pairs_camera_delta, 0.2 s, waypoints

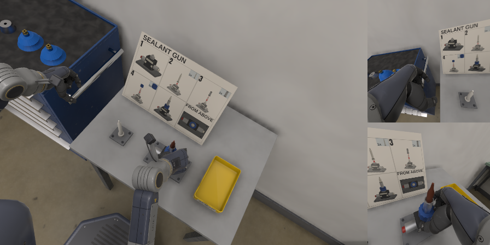R -46 110 888, -27 -3 96, 95 -18 26, 36, tips 15 12 125, 15 82 125, 6 44 74, -10 40 66, -22 39 60. L -355 -99 805, 19 47 86, -10 88 -46, 28, tips 15 -17 124, 16 -77 125, 6 -43 74, -10 -40 66, -21 -39 59. Base. Camera 959, 15 -44 -88

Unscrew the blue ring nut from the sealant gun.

R: position x=-1 y=+1 z=+1 rotation rx=-4.5 ry=+11.3 rz=+22.5 grip=-1 thumb thumb_x=+0 thumb_y=+0 thumb_z=+0 index index_x=-1 index_y=+0 index_z=+0 middle middle_x=+0 middle_y=+0 middle_z=+0 little little_x=+0 little_y=+0 little_z=+0 | L: position x=+0 y=+0 z=+0 grip=+1 thumb thumb_x=+0 thumb_y=+0 thumb_z=+0 index index_x=+0 index_y=+0 index_z=+0 middle middle_x=+0 middle_y=+0 middle_z=-1 ring ring_x=+0 ring_y=+0 ring_z=+0 little little_x=+0 little_y=+0 little_z=+0 | base forward=+0 left=+0 turn_left=+0.0
